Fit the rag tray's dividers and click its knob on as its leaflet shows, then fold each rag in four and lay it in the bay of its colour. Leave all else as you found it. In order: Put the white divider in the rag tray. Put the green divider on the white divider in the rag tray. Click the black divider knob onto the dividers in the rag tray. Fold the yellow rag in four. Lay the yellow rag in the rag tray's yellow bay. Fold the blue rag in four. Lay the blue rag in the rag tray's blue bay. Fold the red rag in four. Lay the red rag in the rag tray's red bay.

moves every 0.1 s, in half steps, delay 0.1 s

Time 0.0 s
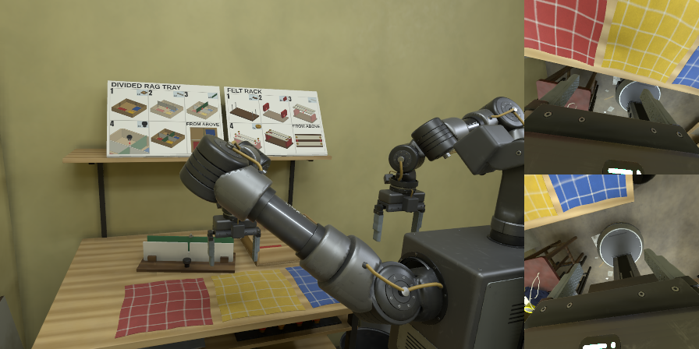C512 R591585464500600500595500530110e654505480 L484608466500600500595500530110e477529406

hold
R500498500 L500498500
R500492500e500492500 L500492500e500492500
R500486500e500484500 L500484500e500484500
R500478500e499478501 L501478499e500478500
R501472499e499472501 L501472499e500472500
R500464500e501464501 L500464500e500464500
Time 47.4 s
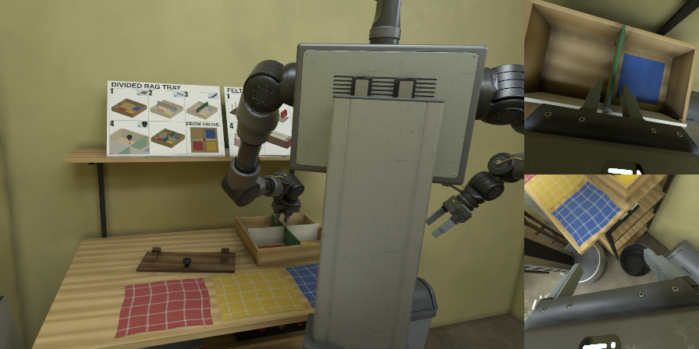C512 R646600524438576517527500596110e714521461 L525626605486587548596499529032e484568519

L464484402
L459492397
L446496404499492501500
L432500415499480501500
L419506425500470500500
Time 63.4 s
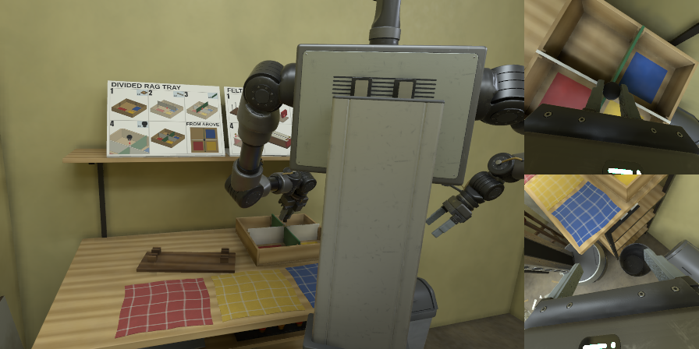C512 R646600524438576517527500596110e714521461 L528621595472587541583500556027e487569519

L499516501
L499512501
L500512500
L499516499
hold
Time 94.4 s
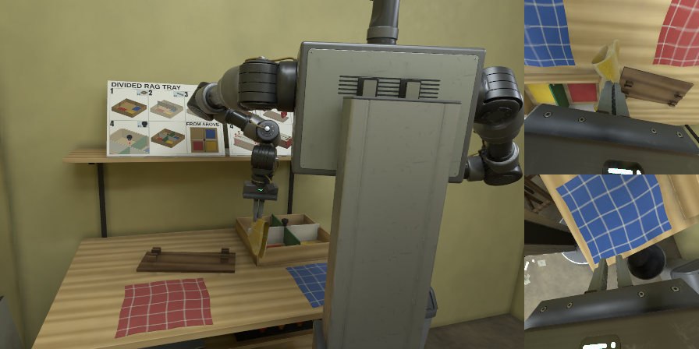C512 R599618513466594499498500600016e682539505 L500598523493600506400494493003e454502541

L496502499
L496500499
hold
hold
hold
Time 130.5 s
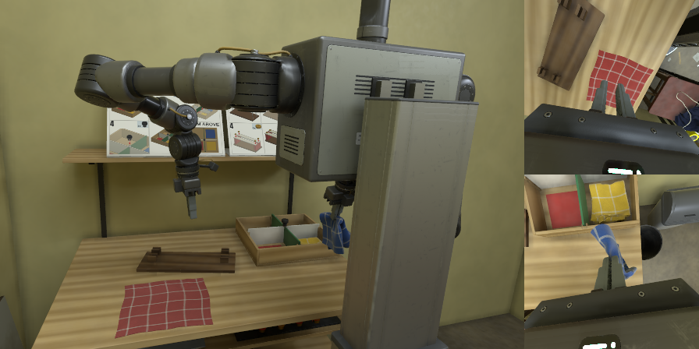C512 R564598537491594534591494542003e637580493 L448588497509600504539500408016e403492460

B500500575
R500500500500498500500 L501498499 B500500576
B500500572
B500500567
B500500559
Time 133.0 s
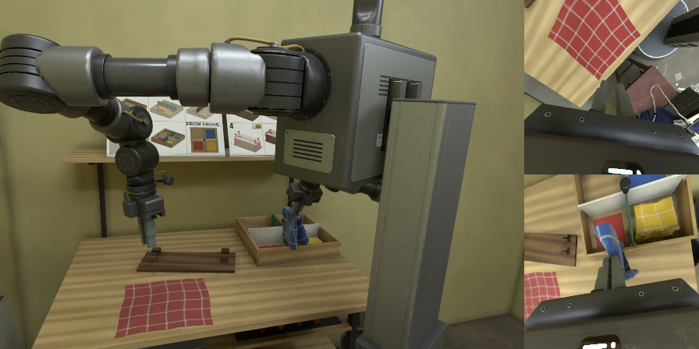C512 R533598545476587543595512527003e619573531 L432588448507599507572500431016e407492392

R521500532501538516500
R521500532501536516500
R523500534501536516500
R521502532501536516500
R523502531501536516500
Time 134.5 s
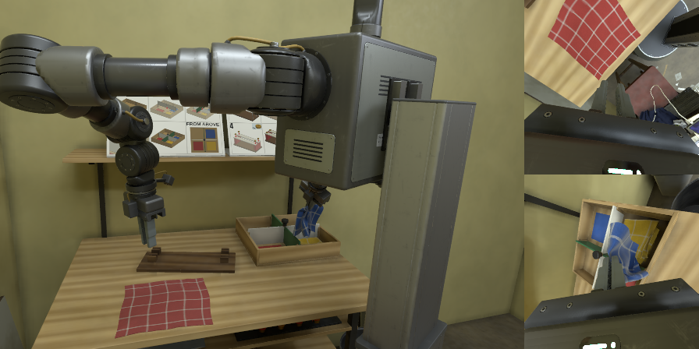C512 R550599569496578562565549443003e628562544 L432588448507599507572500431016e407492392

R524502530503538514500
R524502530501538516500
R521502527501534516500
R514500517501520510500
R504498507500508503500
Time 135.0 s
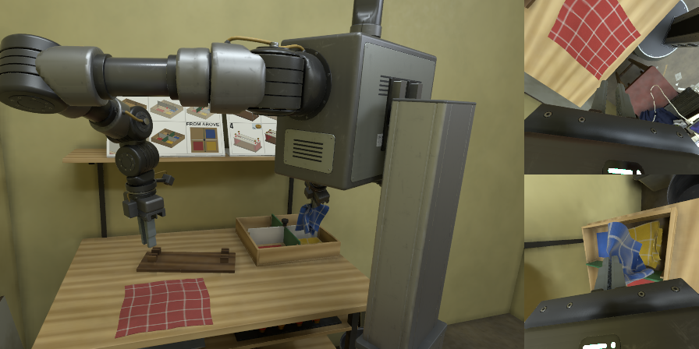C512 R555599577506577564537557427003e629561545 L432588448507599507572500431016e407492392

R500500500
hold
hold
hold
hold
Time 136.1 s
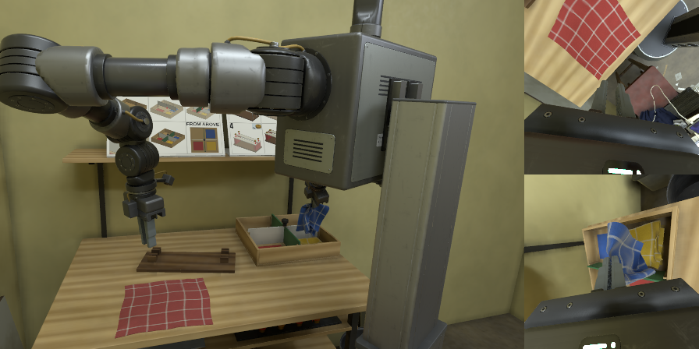C512 R555601579507577563536557426003e629561545 L432588447507599507572500431016e407492392

R475546582e472494526
R478542579e470494521
R479538575e466504511
R479538569e462510504
R480542568e459512504
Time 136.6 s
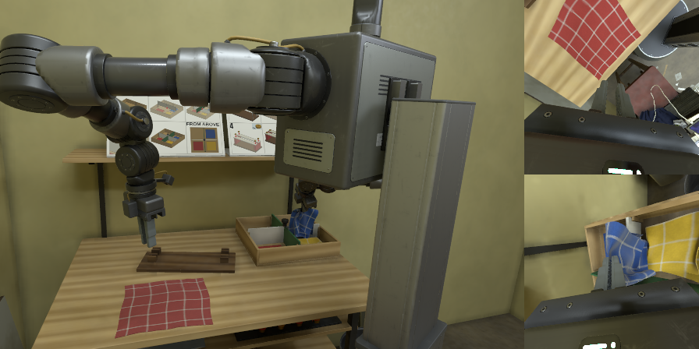C512 R548614603507577563536557426003e618562550 L432588448507600507572500431016e407492392

R480542565e459508507
R480542562e456504510
R483542557
R485542552
R486540545494500500500
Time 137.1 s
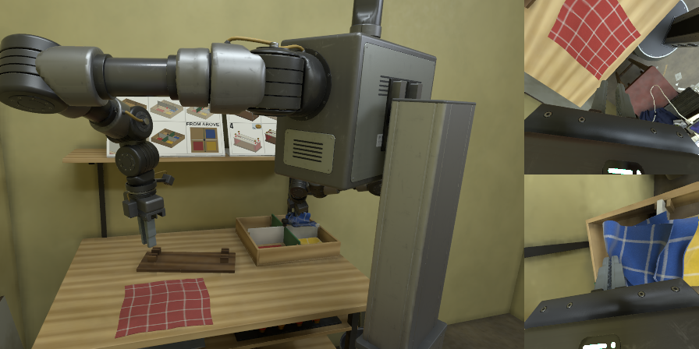C512 R543624617507577563536557426003e608563551 L432588448507600507572500431016e407492392

R489540540489500497500
R490542533484500496500
R490544530484500496500
R490542524487500496500
R493538518492500497500
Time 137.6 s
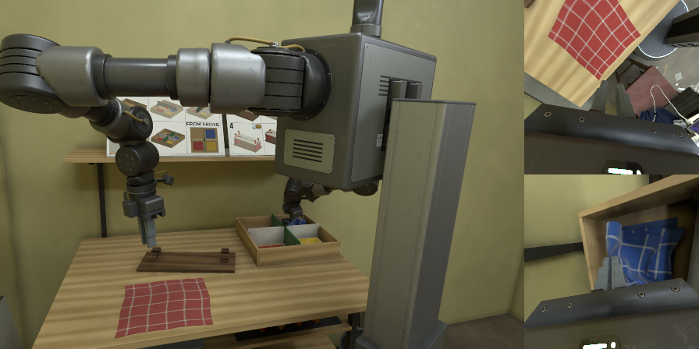C512 R540635628509583555537549421003e593564553 L432588448507600507572500431016e407492392

R494536517493500499500
R496534516494500500500
R497522508
hold
hold
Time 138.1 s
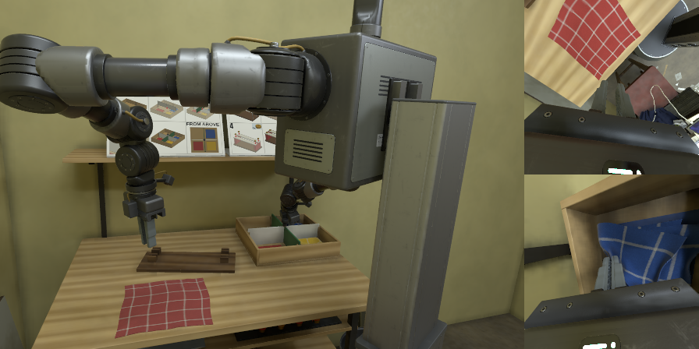C512 R539644632510586550538543418003e581561555 L432588448507600507572500431016e407492392

R501502499499500499500
hold
hold
R500502500500500500517
hold
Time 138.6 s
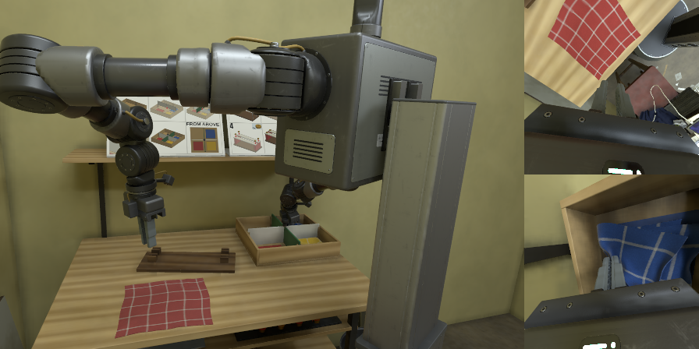C512 R539644632511586550538543418003e580561555 L432588448507599507572500431016e407492392

R501500499
hold
hold
hold
R501502499
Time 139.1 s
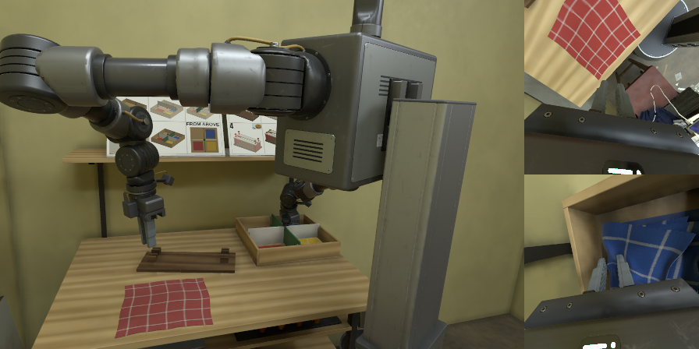C512 R539644632510586550538543418019e581561555 L432588447507599507572500431016e407492392

R503482497
R504460493e542502503
R507442482501500501500
R513434465504500501500
R518432450507500501500
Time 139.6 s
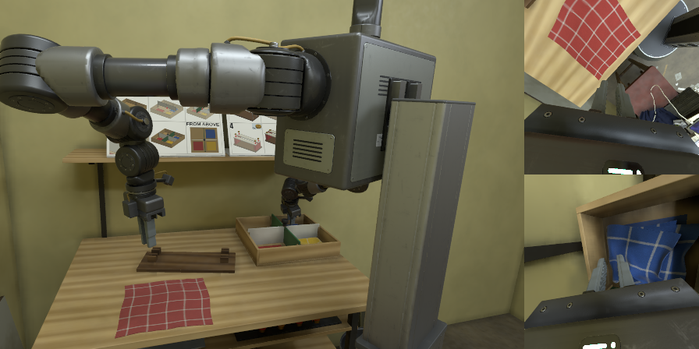C512 R540633628510585551538544419020e592563553 L432588448507600507572500431016e407492392

R518436445507500501500
R511460463
R504484487
hold
hold
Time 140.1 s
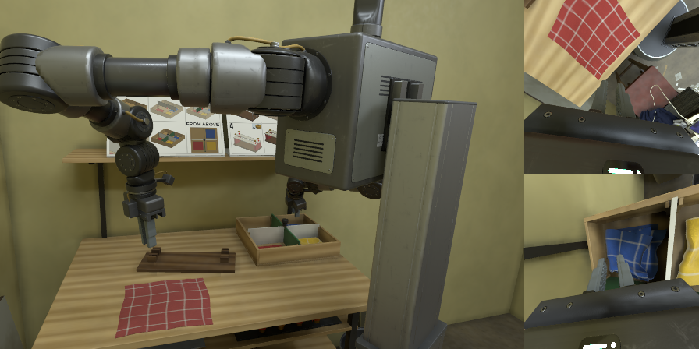C512 R543624620509584554538547421020e602566549 L432588447507599507572500431016e407492392

hold
hold
R514492458
R525484415
R532482394
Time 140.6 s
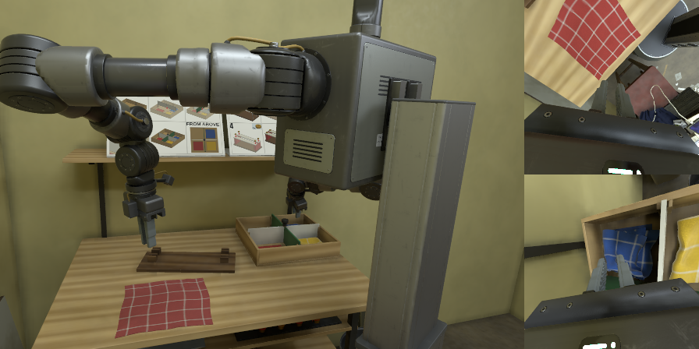C512 R545623612509584554538547420020e608568545 L432588448507599507572500431016e407492392

R534480395
R535482394
R531478398
R527462411e547496479
R522440426e532502473
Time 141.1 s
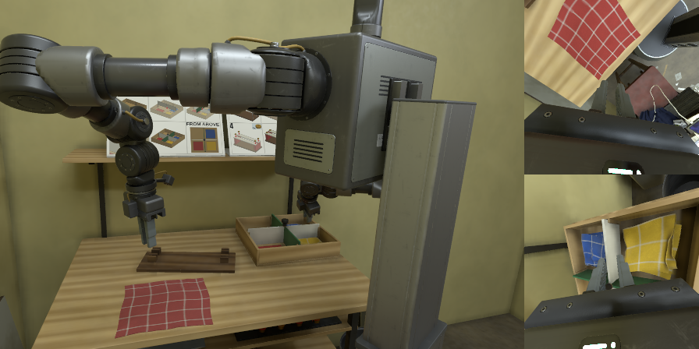C512 R552617588509584554538547421020e621568539 L432588448507599507572500431016e407492392

R514414455e511512469
R506406480e490518473
R504438496e486514486
hold
R500498503
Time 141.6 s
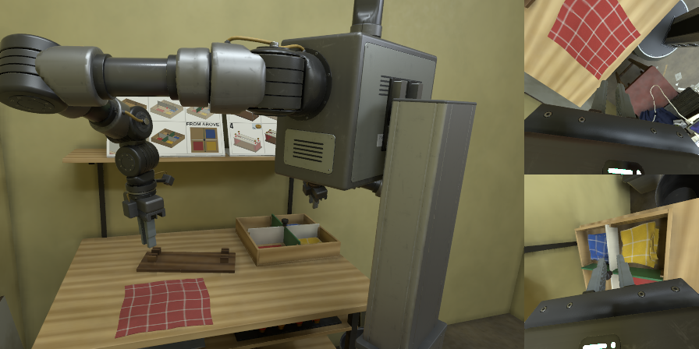C512 R555599579509584554538547420020e624571532 L432588447507599507572500431016e407492392

hold
hold
hold
R501504499 L500504500
R500516500e500516500 L500518500e500518500
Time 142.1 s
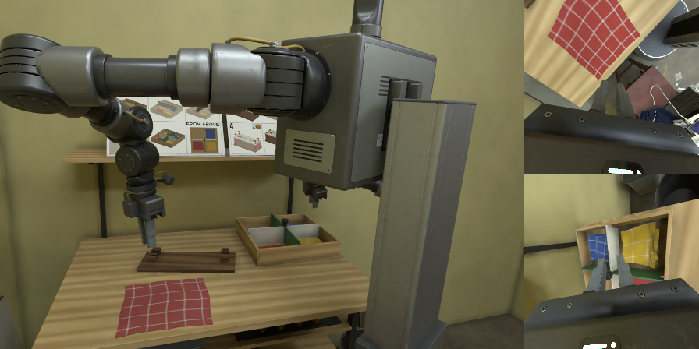C512 R555600580509584554538547420020e623571533 L432588448507599507572500431016e407492392

R500534500e500534500 L500534500e500534500
R500548500e500544500 L500548500e500546500
R500552500e504542501 L500552500e500550500
R500548500e501542501 L500550500e500548500
R500540500e500542500 L500540500e500542500
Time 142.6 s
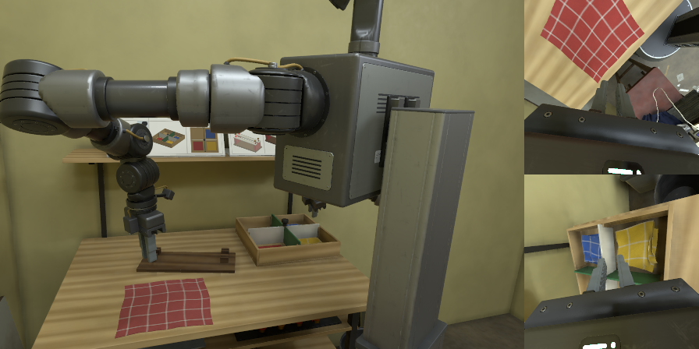C512 R555611580509584554538547420020e624581533 L432600448507599507572500431016e407503392

R500530500e497544497 L500530500e500534497
Re497530497
hold
hold
hold
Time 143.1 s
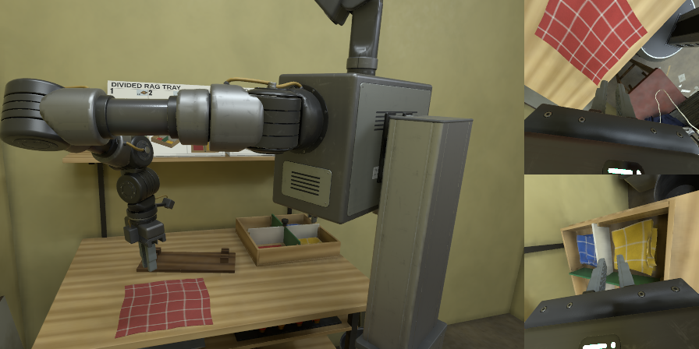C512 R555615580509584554538547420020e623587532 L432604448507599507572500431016e407508392

hold
R482504479503484497516 L497506500499504501520
R465504456506470494500 L496510499499506504500
R455504446507462493500 L494512497499508504500
R455504446506462492500 L493512499497508503500
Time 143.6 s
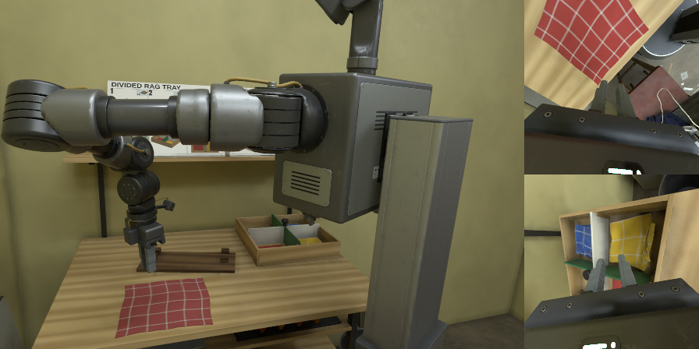C512 R550616574504582557550548428031e624586534 L432605447505600506570501429024e407508393

R455504446506462492500 L493512499496506504500
R453504445507462493500 L493510499497506506500
R453506445507460493500 L493510499499508504500
R455506444506460492500 L492510497499508504500
R455504444506462492500 L492512497497508506500
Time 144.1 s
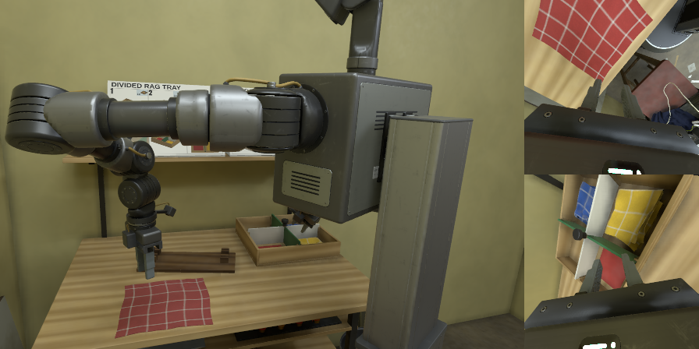C512 R538617560489578561575547454036e619584541 L430608447502600504565501424036e407510395

R455504444504462493500 L493512499497508506500
R455506444504462493500 L493512499497508503500
R455506444506462492500 L493510499497506503500
R455504444506462492500 L493510499497506506500
R455504444506462492500 L493510499497508506500
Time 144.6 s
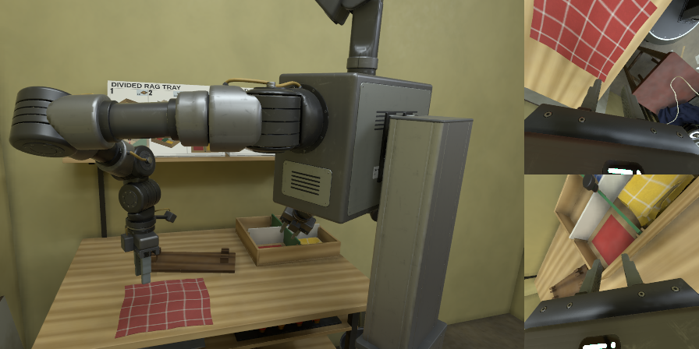C512 R526618545473576559589543485036e609585543 L428611447498600501560502420036e407511398

R456506442506462492500 L493510499499508504500
R455506444506462492500 L493510499499508504500
R455506444506462492500 L493512499499506504500
R455506441506462492500 L493512499496506504500
R456506442506462492500 L493512499496508504500
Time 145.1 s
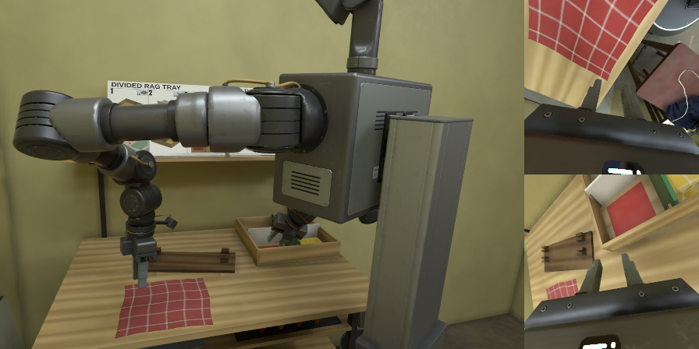C512 R513619528458575551591535523036e594587542 L426615446494600499554502416036e407513401

R456506442506462492500e455506489 L493510499499508504500
R457506441504462493500e453504487 L494510500499508504500
R457506441506462494500e452502486 L493510499497508506500
R457506441506462492500e450500487 L493510499497508506500
R456506442506462492500e450500487 L493510499499506504500
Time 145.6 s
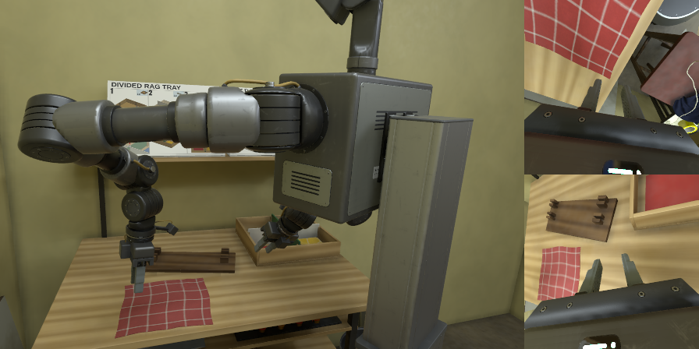C512 R502621514448576540581528552036e583588539 L424617446490599497548503412036e407514403

R457506441506462492500 L494510500497506503500
R459506439506462492500 L493512499497508503500
R459504442506462492500 L493510499499508504500
R459506442506462492500 L493510499497508506500
R459506439507462493500 L493510499497508506500
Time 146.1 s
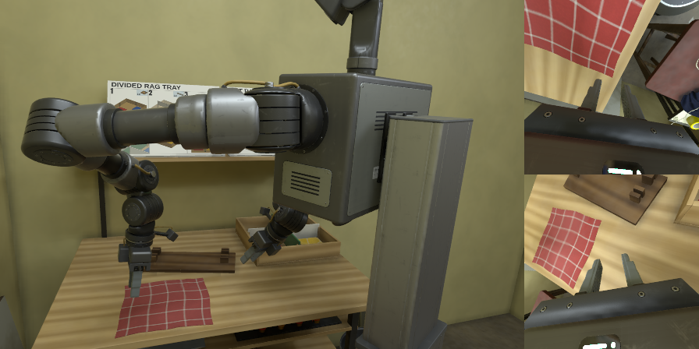C512 R491622498443578525559518578036e570587536 L422620446486599496542502409036e407516404

R460506441506462492500 L493512499499506504500
R459506442506460492500 L493512499499506504500
R459506439506462492500 L493510499496508504500
R460506441506462492500 L493510499496508504500
R463506441506462492500 L494510500499508504500
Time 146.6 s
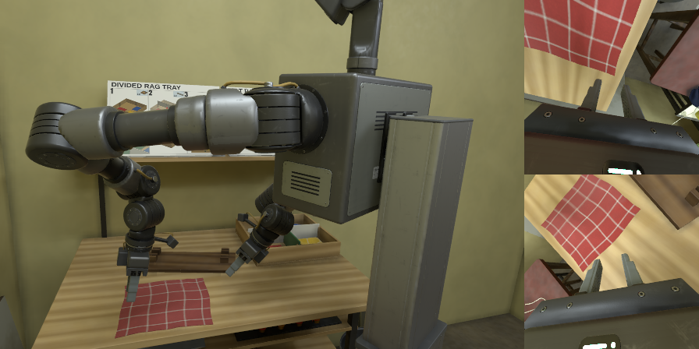C512 R480624482443581510530509595036e551579535 L420623445482598494535501407036e408518407

R462504442504462493500 L494510500499508504500e501502510
R460504441504462493500 L493510499499506504500
R460506441506462492500e439460476 L492510500497506506500
R463506441506462492500e441462469 L493510499496508504500
R463504441506460492500 L493510499497508503500
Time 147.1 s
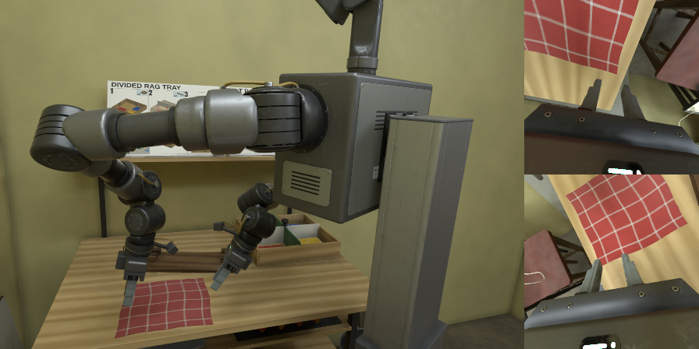C512 R470626466448585496495502600036e534569531 L418626445478597494529501404036e408519409

R465504445506464492500 L493510499499506504500
R477502466504478496500 L497506500500504503500
hold
hold
L501498501
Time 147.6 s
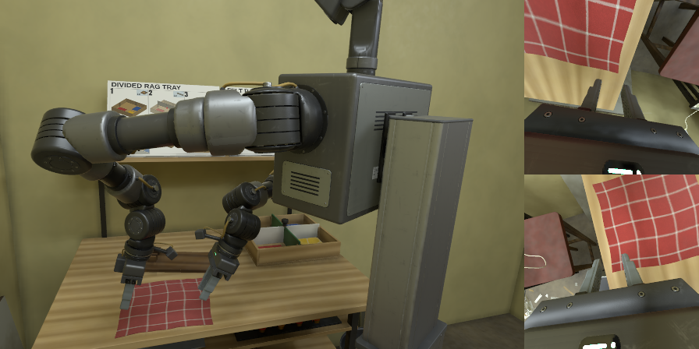C512 R464627457453588489475499597036e525563523 L417628445476597494525500403036e408520410

hold
hold
R503532500499498499500 L501532496
R504564501 L504564496499498501500
R506576503e516518499 L507576496e514562503
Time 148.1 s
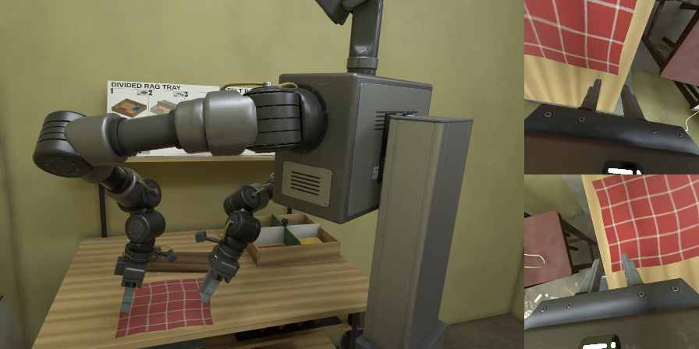C512 R464633457454588488474500597036e526565524 L417634444475597493526500403036e409525411

R504568504e510512496 L504566499e514558497
R501552501 L504550496
R503536500 L503536497
R501528499 L501528499
R501524501 L500524500
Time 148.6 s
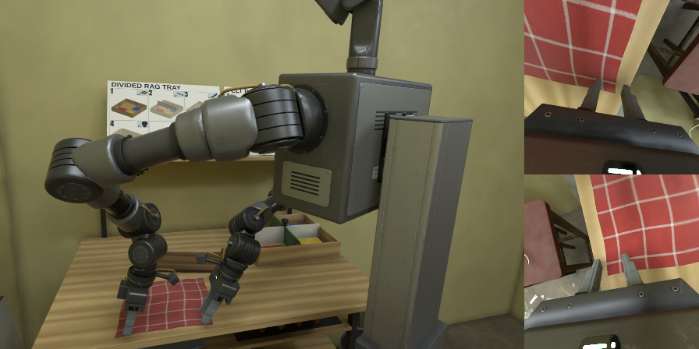C512 R465645458454588488474500597036e528568522 L418646444475597493526500403036e412534411

R500516500 L501514501
hold
hold
hold
R501506501499498499464 L499504499500500500464
hold
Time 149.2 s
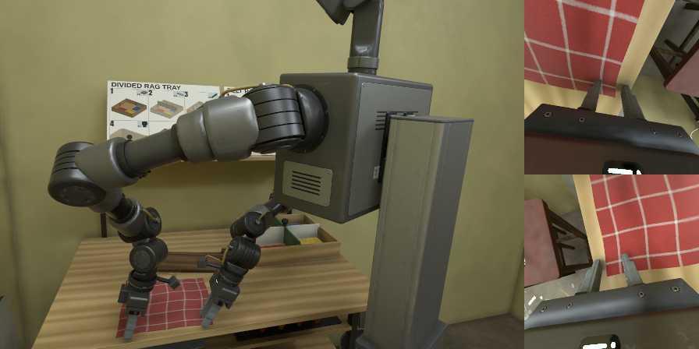C512 R465648458453588488474500597036e529569521 L418648444475597493526500403036e412536411

hold
hold
hold
hold
hold
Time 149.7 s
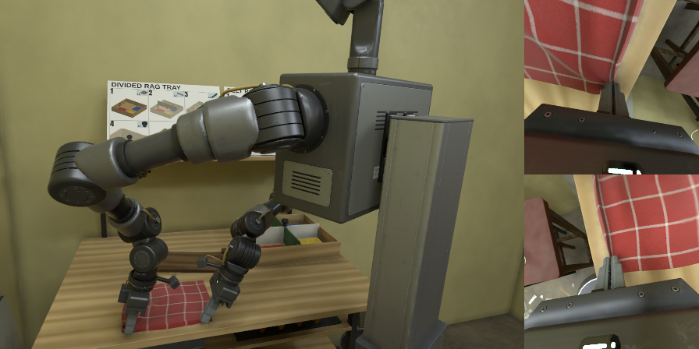C512 R465648458454588487473500596002e529569522 L418648444475597494526501403002e412536411

hold
hold
R497480508 L497478506
R494452517 L494452517
R492436528e492474531 L490436530
R492438540e490470535 L489436540
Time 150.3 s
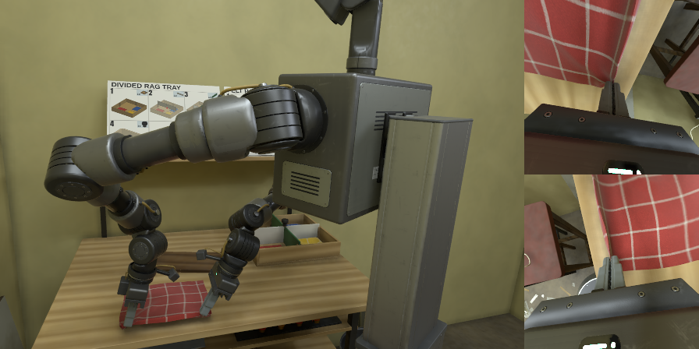C512 R464641460454588487473501596002e529567524 L417642447475597494526500403002e412534412

R487442555e494466542 L486440554
R482448567e499466547 L483448568
R479462575e504468549 L479462578
R478478582e509472548 L478478582
R476496583e514478545 L476496583
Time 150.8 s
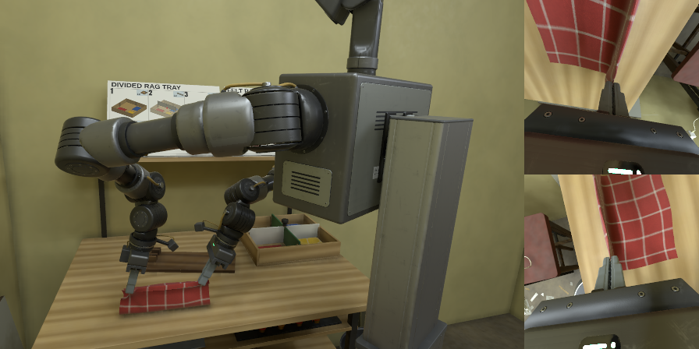C512 R459628476454588487473500596002e528559536 L413629463475597493526500403002e411525422

R478514582e517486537 L478514582
R480530574 L480530574
R483542562 L483540565
R489550551 L487550552
R490554541 L489554542
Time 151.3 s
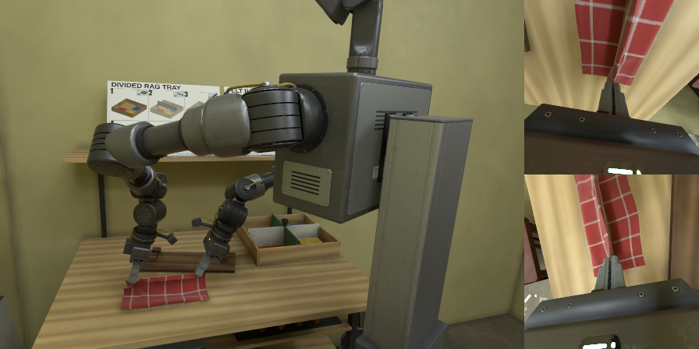C512 R454635496454588487473501596002e532556544 L408635483475597493526499403002e418529439

R492556537 L489556537
R492550534 L490550533
R496532521 L494532520
hold
hold
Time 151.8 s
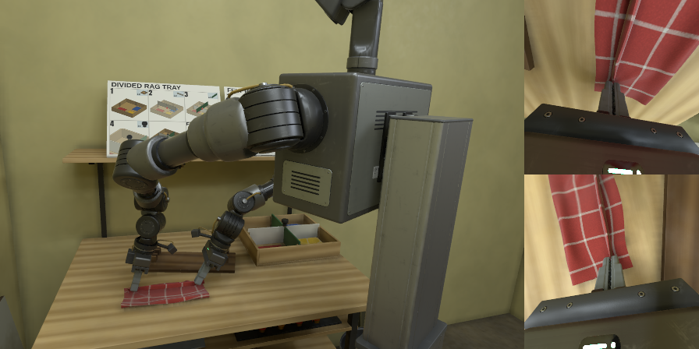C512 R452646504454588487473501596002e534560543 L405646491475597493526500403002e427539449

L499504499
hold
hold
hold
hold
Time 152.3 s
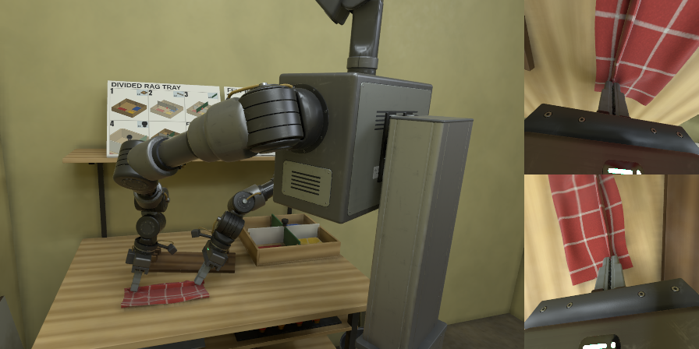C512 R452646504454588487473500596002e534560543 L405646491475596493526500403002e427539449

R500502500500500500514 L500502497500500500514
hold
hold
hold
L500500500
hold
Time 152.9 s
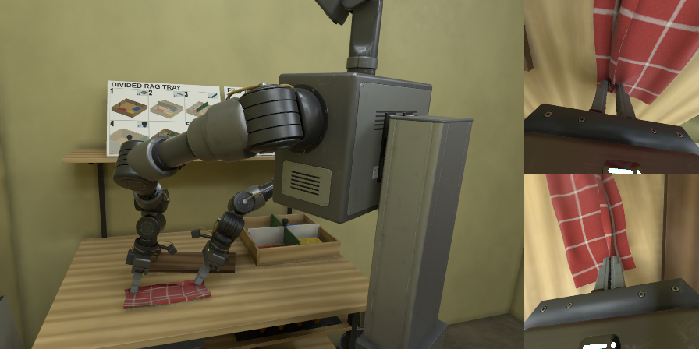C512 R452647504454588487473500596002e534561543 L405647490475596493526500403016e427539449

hold
hold
hold
hold
R499498501 L500500503
R496498516 L496500516
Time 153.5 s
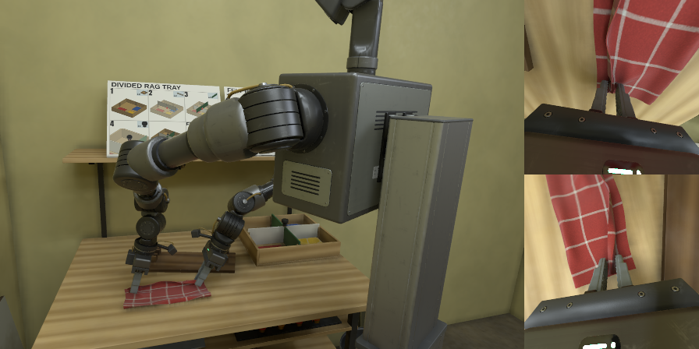C512 R452646504454588487473500596016e534561543 L405647490475596493526500403016e427539450

R492500528 L494500528
R492502537e494486508 L493500535
R493500535 L490492535
R494488523 L492454528
R497480511 L493420518501498499500
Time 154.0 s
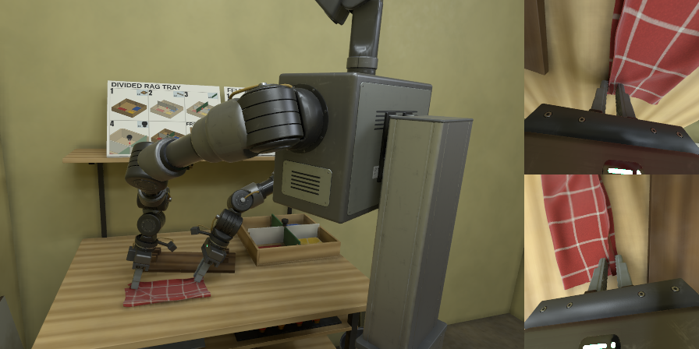C512 R450646510454588487473501596016e534558544 L404646497475597493526500403016e432541456

R499474504 L494428503504486496500
R499474504 L500460492507474493500e475470480
R499474504 L503484489510468493500e479486479
R497476506 L500492492511466491500
R499476507 L501494490511464491500
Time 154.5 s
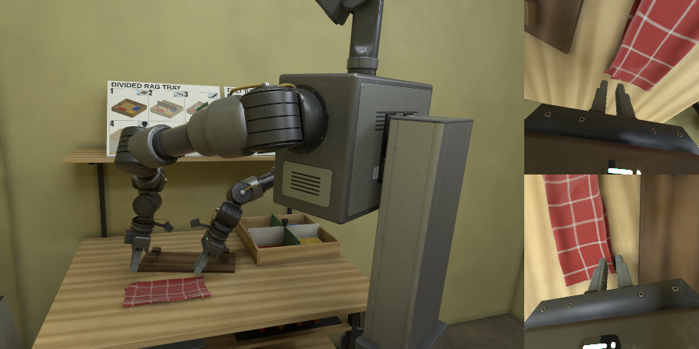C512 R450640512454588487473500596016e534555548 L403633498479598494541503409016e426531452

R501476507 L503494486511464491500
R504474507 L504494487511466491500
R506476508 L503494486511466491500
R509480511 L501494484511464491500
R511482514 L500496486511464491500
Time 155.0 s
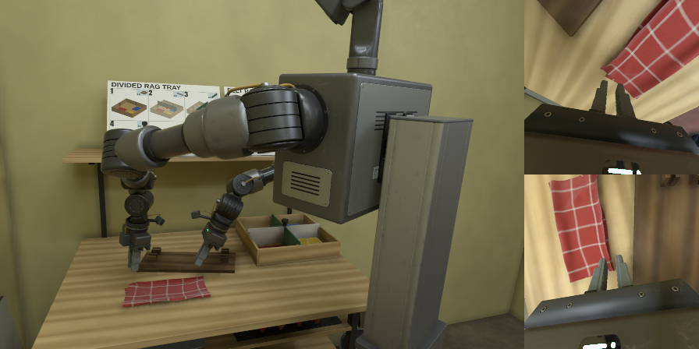C512 R450634514454588487473500596016e535552551 L403631495488599500568508427016e421532444

R513484516 L501496487513466490500
R513484516 L503496486513466490500
R516486516 L501494484511464491500
R516488516 L501494484511464491500
R517490517 L501496484511464491500
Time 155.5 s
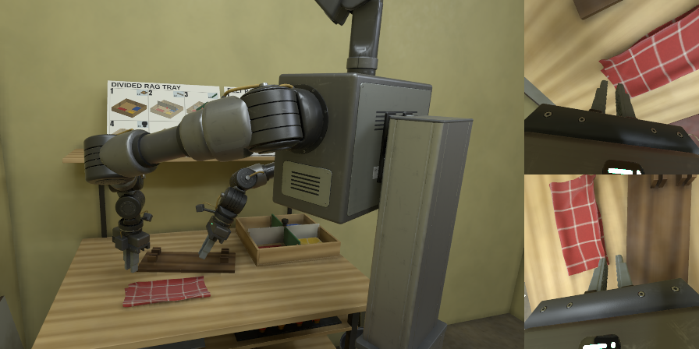C512 R453630518454588487473500596016e538550556 L404630491495600507588508454016e417533433

R517488517 L500496486511466491500
R516488516 L501494487511466491500
R516488516e513486518 L501494487513464490500
R517490514 L500494486513466490500
R517488517 L500496486511466491500
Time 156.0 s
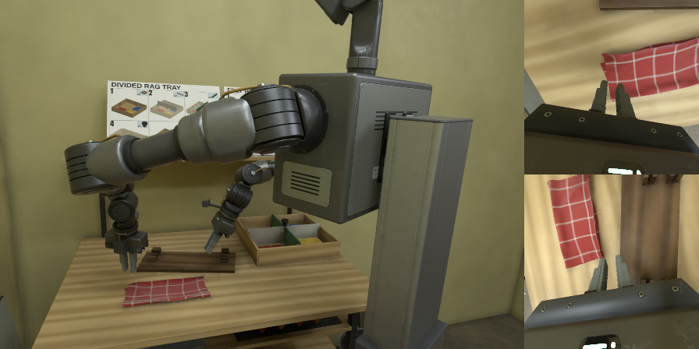C512 R458627523454588487473500596016e542548561 L404629488498599517599504485016e414536421

R517488517 L499494487511466491500e494504458
R517488517 L500494486511464491500e496504456
R517490517 L500494486513464493500e497506455
R516490513 L501494487511468491500
R511494508 L500496492507480496500
